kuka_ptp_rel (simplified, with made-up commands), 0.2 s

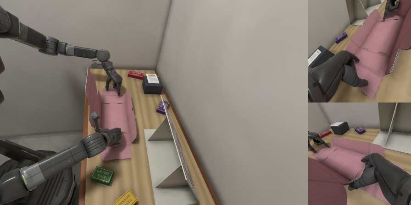R joints 40 17 -49 76 69 -50 22, 489 54 45, -36 61 -71, 91 40 -11, 62, tips 21 -2 126, 15 106 124, 6 44 74, -10 40 66, -22 39 60. L joints 13 50 -10 87 74 -61 -25, 458 381 35, -7 -15 -99, -90 44 0, 48, tips 15 -6 126, 15 -94 127, 6 -44 74, -10 -41 66, -21 -39 60. Torso joints 311. Base. Camera 576 -462 716, 14 75 -65, 98 -2 19

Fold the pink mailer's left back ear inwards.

R: PTP_REL {A1 -0.03, A2 0.03, A3 0.03, A4 -0.04, A5 0.09, A6 0.01, A7 -0.11}
R: GRIP(64.7)
R: SET_thumb({thumb_x -1.9, thumb_y -4.2, thumb_z -1.3})
L: PTP_REL {A1 5.63, A2 -1.31, A3 -3.73, A4 -2.99, A5 3.55, A6 -5.12, A7 -12.46}
L: GRIP(55.2)
L: SET_thumb({thumb_x -0.6, thumb_y 10.2, thumb_z -1.1})
L: SET_index({index_x 0.0, index_y -3.7, index_z -1.1})
